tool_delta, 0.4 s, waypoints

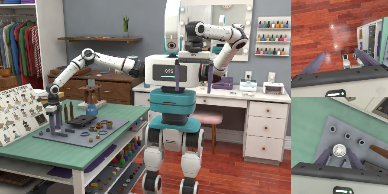R -549 626 1591, 0 100 0, 12 0 99, 67. L 208 278 1195, 0 100 0, -95 0 32, 128. Base. Camera 654, 0 25 97, 100 0 0

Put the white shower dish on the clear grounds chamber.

R500500500500500500482 B500500500
